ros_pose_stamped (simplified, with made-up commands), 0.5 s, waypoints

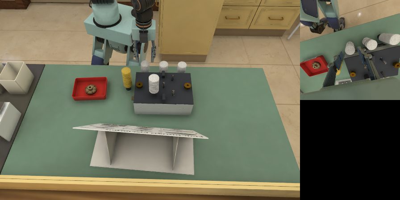R 189 283 151, 1 0 -100, -37 93 0, 58. Camera 838 583 858, -51 -22 -83, -39 92 0
pose: {position: {x: 0.1891, y: 0.2830, z: 0.1509}, orientation: {x: -0.186, y: 0.983, z: 0.001, w: 0.003}}
gripper: {position: 0.0576}

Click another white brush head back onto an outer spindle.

pose: {position: {x: 0.1898, y: 0.2828, z: 0.0974}, orientation: {x: -0.186, y: 0.983, z: 0.001, w: 0.002}}
